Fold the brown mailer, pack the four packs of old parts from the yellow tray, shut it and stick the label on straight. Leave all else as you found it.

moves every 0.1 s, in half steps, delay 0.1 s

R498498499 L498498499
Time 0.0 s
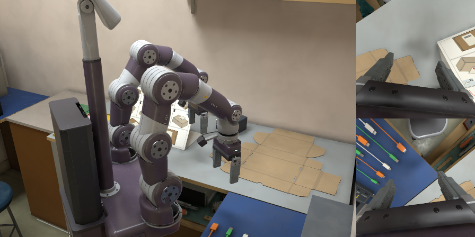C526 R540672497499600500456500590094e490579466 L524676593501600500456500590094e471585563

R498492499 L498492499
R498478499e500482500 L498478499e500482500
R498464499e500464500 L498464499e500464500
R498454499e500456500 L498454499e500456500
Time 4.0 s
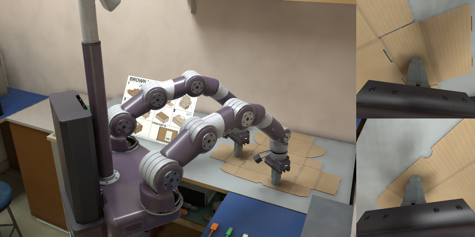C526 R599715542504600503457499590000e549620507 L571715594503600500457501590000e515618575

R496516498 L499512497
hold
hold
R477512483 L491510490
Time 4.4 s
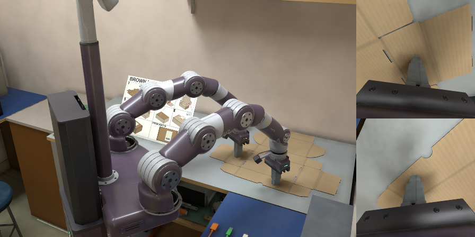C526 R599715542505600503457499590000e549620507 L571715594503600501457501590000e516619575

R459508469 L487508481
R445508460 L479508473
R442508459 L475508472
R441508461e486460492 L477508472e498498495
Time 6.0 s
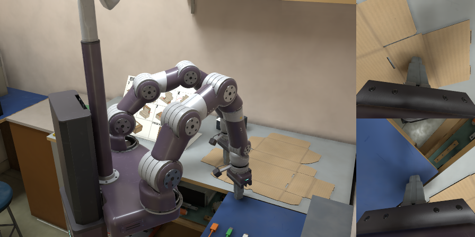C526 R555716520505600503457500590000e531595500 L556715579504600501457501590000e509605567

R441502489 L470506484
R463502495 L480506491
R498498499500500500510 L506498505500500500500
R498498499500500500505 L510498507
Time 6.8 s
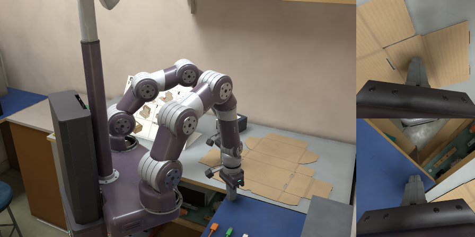C526 R551716519505600502457500590000e529594500 L554715579503600501457501590000e509604567

R526458510501500498500
R554466515502500496500
R582484521502500496500
R596494525502500495500
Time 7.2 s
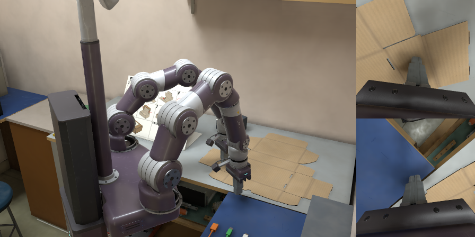C526 R562709523507600504457500590000e531592498 L554715579504600501457501590000e509604567

R598496526503500493500
R597496523503500493500
R597496523503500493500
R598496526503500493500
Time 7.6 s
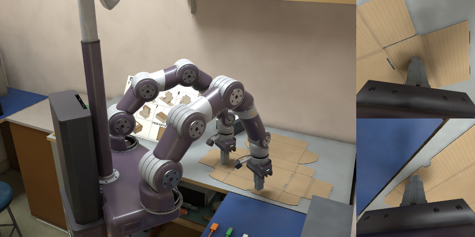C526 R584709528510599506456499590000e540600499 L554715579503600501457501590000e509604567

R598496526503500493500
R598496526503500493500
R599496524503500493500
R598496526504500491500
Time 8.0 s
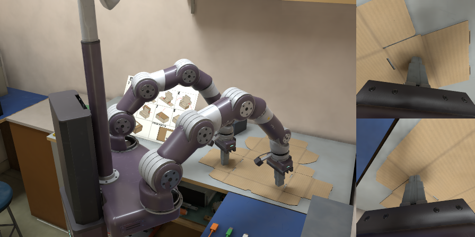C526 R605708534514599508456499590000e549611500 L554715579504600501457501590000e509604566

R591500523504500491500
R563516515
R533530510
R511526505502502496500
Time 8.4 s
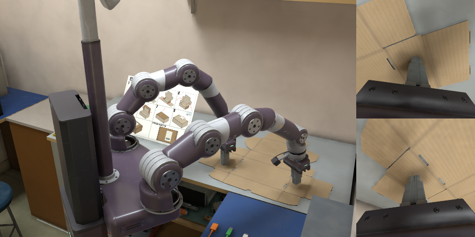C526 R619711538516598509456499590000e554623501 L554715579503600501457501590000e508604566

R502516501
R498510499501500498500
R498510499
R498506499
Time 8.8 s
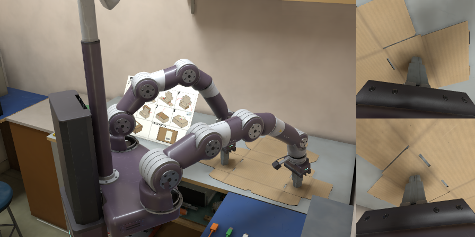C526 R620714538517598510456499590000e556627502 L554715579503600501457501590000e508604566

hold
hold
R486502483 L496500498
R473502466 L494500495
R465502456 L492500494
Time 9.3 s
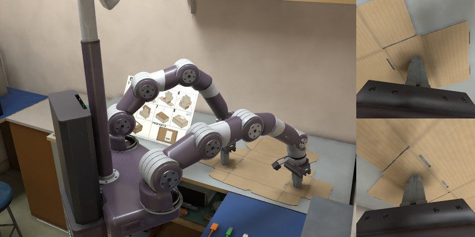C526 R619714537518598510456499590000e555626501 L554715579503600501457501590000e508604566

R462502457 L492500494
R461502459 L492500494
R461502461 L491500496
R462502463 L491500496
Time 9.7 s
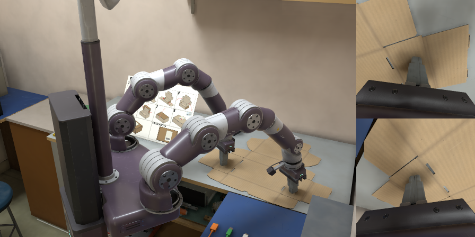C526 R611714527518598510457499590000e552614496 L552715577503600501457501590000e508603566

R462502463 L491500496
R459502464 L491500496
R460502467 L491500496
R474502480
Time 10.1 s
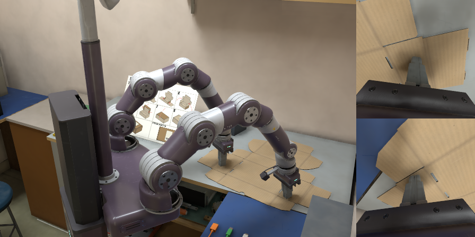C526 R604714521518598510457499590000e550609493 L551715577503600501457501590000e507602566

hold
hold
hold
R506480505500498500500 L502482505
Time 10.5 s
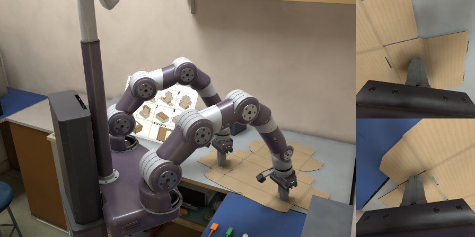C526 R601714518518598510457499590000e549607492 L550715577503600501457501590000e507602566

R518462513501496498500 L507466514501498498500
R545464527502488490500 L514468532503488497500
R564482537502480486500 L521484551504478495500
R579492544501476483500 L526494564504474495500
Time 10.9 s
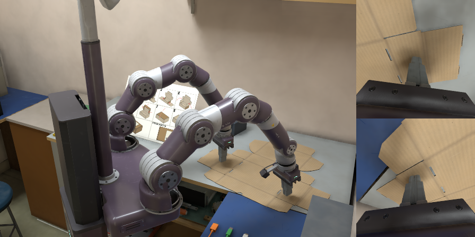C526 R608709522521597512451500587000e550608493 L553710582505600502451500587000e506601568

R583494546502474481500 L527496567504472495500
R583492545502474481500 L527496567505472494500
R582490543503476479500 L525496566507474494500
R580492542504476480500 L524498563507474494500
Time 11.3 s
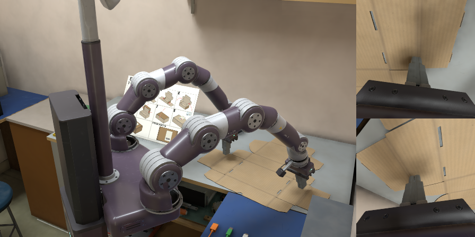C526 R623708531529594517437505578000e554617495 L558709594507600506436500577000e507604573

R576498540504476482500 L521502555507476494500
R551512529501484487500 L515514535504484495500
R523526512501494492500 L507526514
R507524503502498495500 L498524504
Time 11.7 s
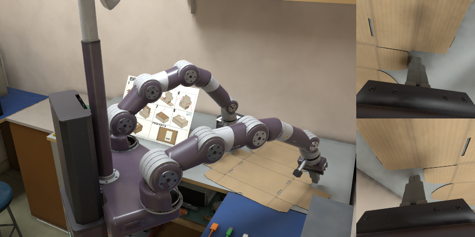C526 R639710539536591523426512567000e559635497 L563711606509599510424500565000e509610578

R502516501 L496518498
R498514499 L498514499
R498514499 L498512499
L498510499
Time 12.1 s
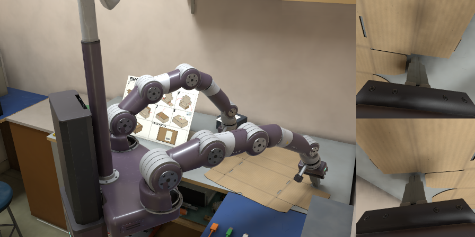C526 R640714540537590524426513566000e560638497 L563715606509599511424500565000e510612579

hold
hold
R494504495498500504500 L494506493
R488502488497502507500 L490502489500502500500
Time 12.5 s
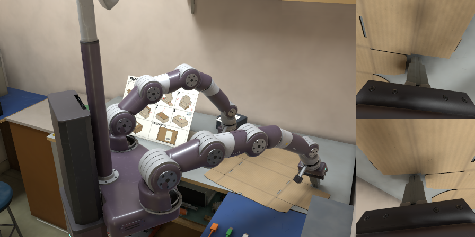C526 R640714539537590524426512566000e560638497 L563715606510599511424500565000e510612579

R479502473495506511500 L493502486499506502500
R470502458493510516500 L498502486499512502500
R468502453494512519500 L502502486500514500500
R469502456494514519500 L506502487500514500500
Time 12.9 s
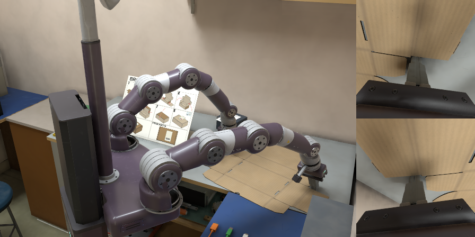C526 R636714534530593519429508570000e560635496 L563715605510599510428500570000e510611578

R471502457495514517500 L508502488500514500500
R470502458493514515500 L509502491500514500500
R468502459494512513500 L509502491498512499500
R467502461496512514500 L509502489498512499500
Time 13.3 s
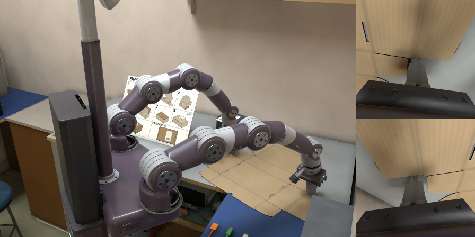C526 R629715525521597513436503577000e560630493 L564715603510599510436499577000e510612577

R467502461495514515500 L509502489498514499500
R467502461494514513500 L507502490500514500500
R466502463497514507500 L507502490501512498500
R463500464498512504500 L508502488501512498500
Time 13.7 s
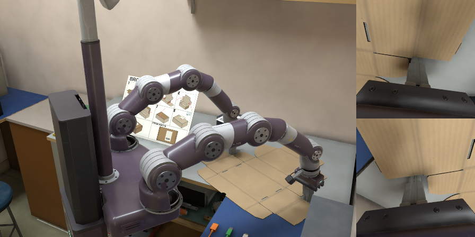C526 R623715517513599509444500583000e559625491 L566715601511599508444499583000e511612577

R462500463499512502500 L506502487498514499500
R462500463499514502500 L506502487498514499500
R463500466499514502500 L505502489500514500500
R465500471500512500500 L505502489500512500500
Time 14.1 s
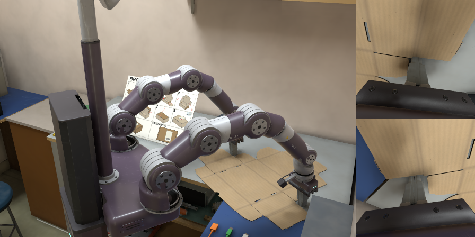C526 R614715509513599507454500589000e556615487 L568715599512599507454500589000e512613576

R477500483
R488500492499502502500
L501502498
hold
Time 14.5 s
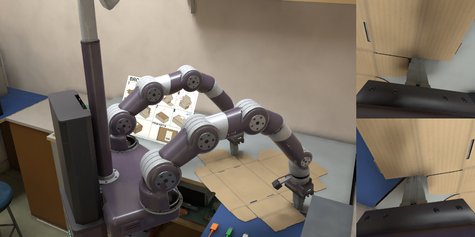C526 R611715506513599506457500590000e555612486 L568715598512599506457499590000e512613576

R500500500
R504500506 L505502502
R510500513 L511502505
R514502517 L516502509
R512502516 L516504509
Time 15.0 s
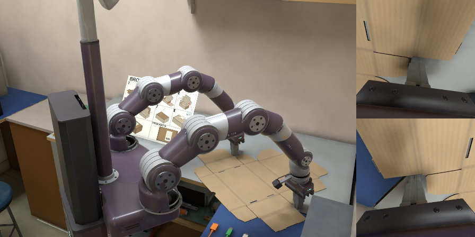C526 R612715508512599506457500590000e555614487 L569715599511599506457500590000e513615576

R510502513 L510504507
hold
hold
hold
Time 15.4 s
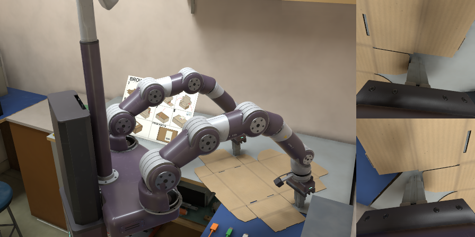C526 R613715509512599506456500590000e556615488 L571715599512599506456500590000e513616576

R496500514 L508502492
R490498522 L514500482501502498500
R493498516 L511498485
R494496508 L505496489
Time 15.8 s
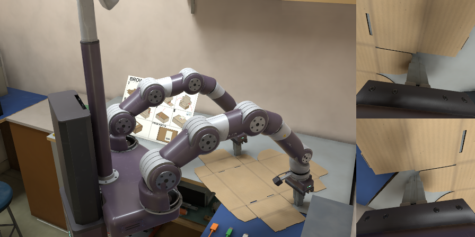C526 R612715512513599505456501590000e555615489 L572715598511599506457499590000e514616575

R495490506 L505490489
R494482508 L505482489
R490470513 L504470486
R487460518 L506460481
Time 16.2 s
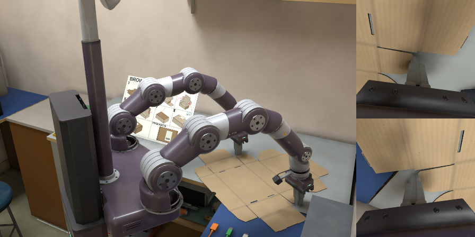C526 R613713512513599505457502590000e554612489 L572713598511599507457498590000e513613574

R485458524 L511458476
R484464526 L511464474
R489482519 L509478480
R495498506 L504496491
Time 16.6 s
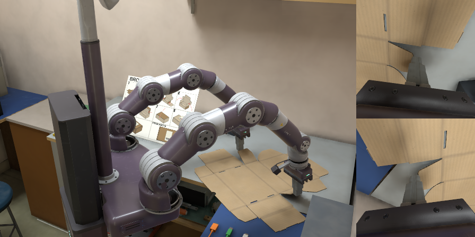C526 R611704515514599505457501590000e551607490 L574704594512599507457499590000e512609572

R505514485 L492514512
R514528469 L484528530
R511542474 L486542527
R502548490 L491546509
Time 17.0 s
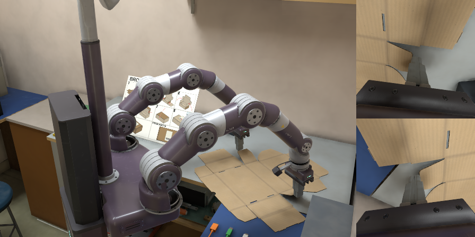C526 R612707512513599506456500590000e553609488 L573707597512599506457500590000e512611574

R495532502 L497530497
R491506509 L502506490
R489478515 L505480485
R489460519 L507462479
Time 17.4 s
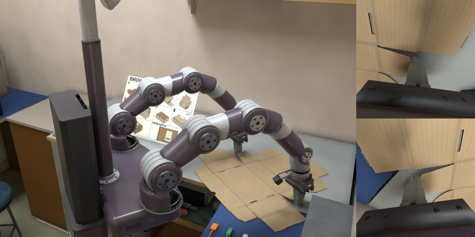C526 R613714512513599506457500590000e555613489 L572714598512599506457500590000e513614575

R486458527 L511458470
R481466533 L515464465500500500500
R478476540 L521476459
R475486546501500503507 L523486453498500499510
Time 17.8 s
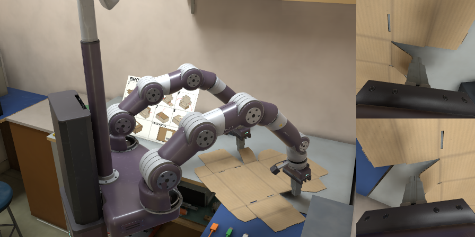C526 R610704518514599506457501590000e550607492 L575704592513599507457499590000e513609570

R477496547 L523498453498500499507
R478500545500500500525 L520500454500500500519
R478508540 L516508459
R480518535 L514522464500502500520
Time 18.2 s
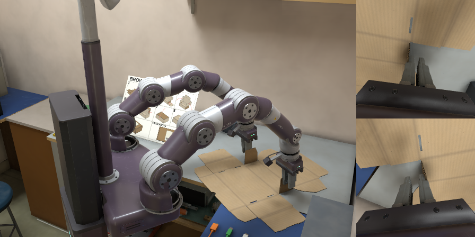C526 R605704527513599506457500590029e548608497 L580704582512599507456499590010e515611565

R484528532 L513536466
R485536528 L515536472
R489532519 L508532482
R493522510 L502522490
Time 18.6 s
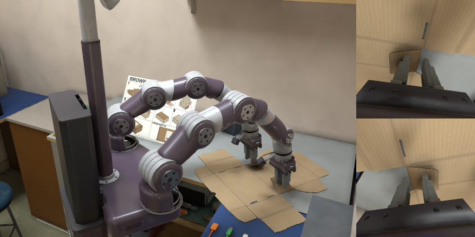C526 R602711534513599506457500590029e548612501 L583711576512599506457499590030e518617562

R495512502 L498510495
hold
hold
hold
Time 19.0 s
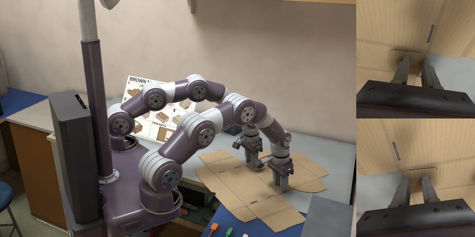C526 R602713535513599506457500590029e548613502 L583713575513599506457500590030e519618562

R499476497 L498476499
R498450495 L499450497
R499436493 L500436496
R495438491500502500500 L495438496
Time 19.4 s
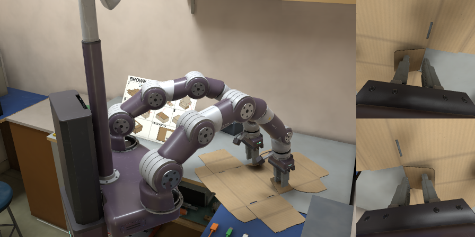C526 R602705534513599506457500590029e546608500 L584705574513599506457500590030e517613561

R487446481 L478448495
R473460468 L458460497
R455482445499500502500 L428480499499500502500
R443500426498500504500 L407498502498500504500
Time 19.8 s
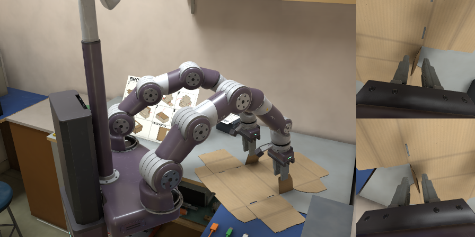C526 R598697529513599506458500591029e543600497 L577697574513599506457500590030e513605561

R441510417497500507500 L396512506497500507500
R442518413496500509500 L395518510496500509500
R444522414494500508500 L397520511496500509500
R444520414494500508500 L396520513496500509500
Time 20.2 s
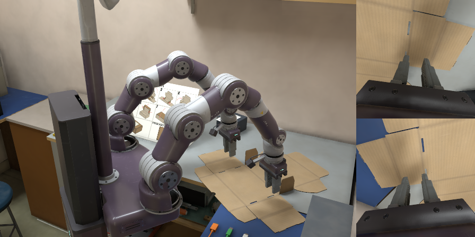C526 R585700511509600505458499591029e538592489 L556700576509600504457500590030e503595562

R443520411496500509500 L396520513496500509500
R443520411497500507500 L396520513496500509500
R446522415495500506500 L398522512496500509500
R450526425494500508500 L410524510497500507500
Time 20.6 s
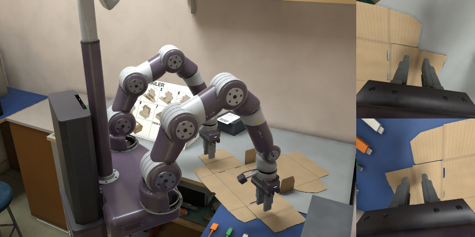C526 R572705490503600502458499591029e536589478 L531705579502600501457500590030e494589566

R467536450e524512485 L442534507e490500509
R487542479e519510496 L475540502e518522513
R498536495e524524504 L493536501e516514507
R498526499 L496526500e515522507
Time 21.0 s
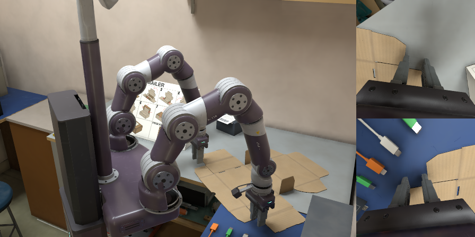C526 R568713483500600500458500591029e540592476 L524713580500600500457500590030e495593569

R496520498 L497520501e514518504
R496518498 L498516499e514516504
R498510499 L498510499e508510501
Le505508502
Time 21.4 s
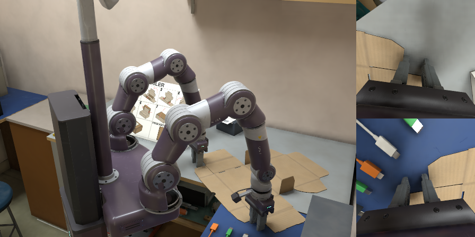C526 R568716483500600500457500591029e542594477 L524716580501600500457500590030e497595570

hold
hold
R494504508 L503502493
R489500515 L506500487
R491498511 L505498489
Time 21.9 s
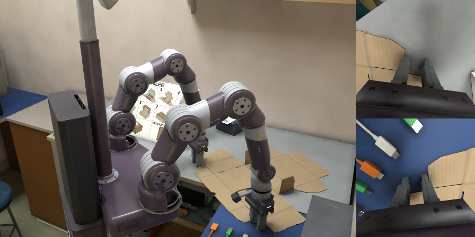C526 R567716484500600500457500590028e541594478 L524716579500600500457500590029e497595569

R495498506500500500503
R496492505 L503492493
R493484506 L501484492498502499500
R491472511 L503470488
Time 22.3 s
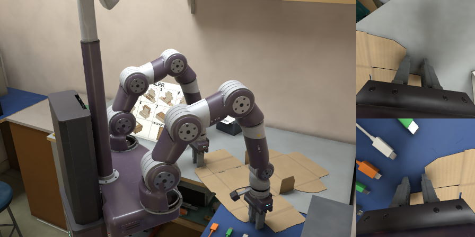C526 R567715485501600499458501591028e540593478 L524715579500600501457499590028e496594568

R489462515 L505462483
R487458520 L508460477
R485464524 L511464476
R487480518 L509478480
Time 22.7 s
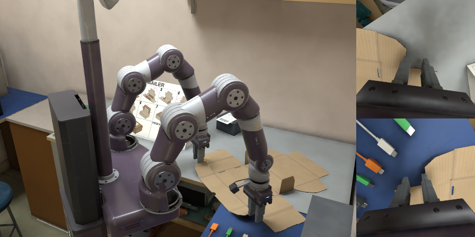C526 R566706487501600499458502591028e535587478 L525706577500600501458499591028e493588565

R495496506 L504496491
R505514485 L493514515
R512528468 L484528530
R511542474 L488542523
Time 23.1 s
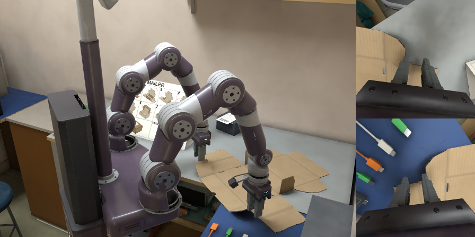C526 R566707486500600500457500590030e537589477 L525707578500600500458500591030e493589567

R503548488 L494548508
R497534503 L499532497
R491508511 L502506490
R489476515 L503478484
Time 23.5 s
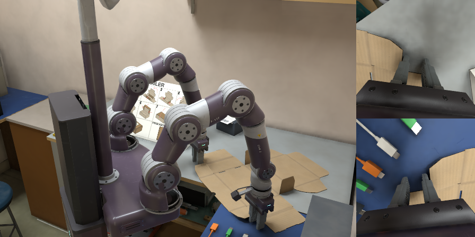C526 R567715484500600500457500590030e541593478 L524715579500600500458500591030e496594569

R487458518 L505460478
R483456529 L511458470500500500500
R481464538 L517464462
R478478545 L522476455
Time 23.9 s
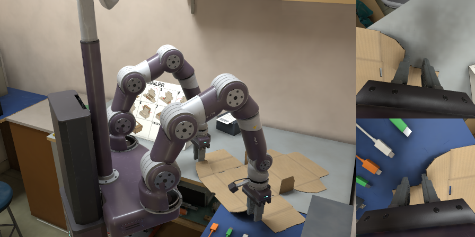C526 R565708488501600500458501591029e536588479 L526708576500600501457500590029e494589565

R475490550 L525490450
R475498550 L525500450
R475502550 L522502451
R474510548 L519510452
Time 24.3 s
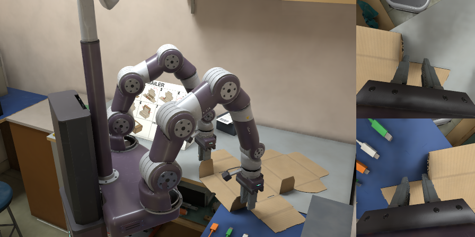C526 R560705499500600499457501591030e530586486 L531704564500600501458499591030e495588557

R475520546 L518520453
R479528541 L518532460
R485534533 L515536467
R488530521 L507532479
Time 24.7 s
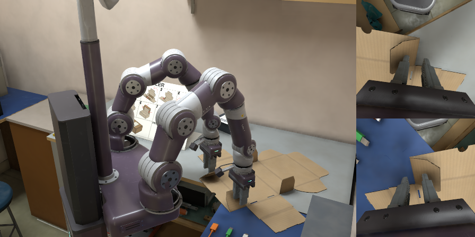C526 R556709508500600499458501591030e530589491 L535709556500600501458499591030e499592553

R493522510503500499500 L503522488
R494512504 L500510496
hold
L498504499
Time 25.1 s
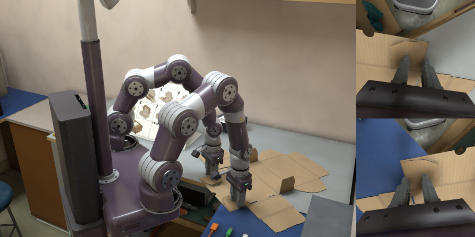C526 R555714511501600500458500591029e532592495 L536713553500600500458500591030e502595552

hold
R496498498499498502503 L498498499500502500503
R497476497499492502500 L496476498500508500500
R496450494500484500504 L495450498500514500504
